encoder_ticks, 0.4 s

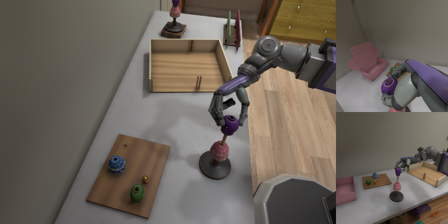R joints 14 92 19 57 -73 -15, 616 55 239, -12 75 -65, 98 17 1, 40, tips 16 17 122, 24 70 123, 6 73 123, -8 29 64, -17 31 56. Torso joints 622. Camera 745 486 730, 6 -66 -75, -99 -13 4
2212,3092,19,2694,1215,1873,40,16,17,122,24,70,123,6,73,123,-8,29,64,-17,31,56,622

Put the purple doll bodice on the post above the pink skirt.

2212,3076,18,2698,1224,1858,25,16,27,120,23,66,122,6,66,121,-8,29,64,-17,31,57,622
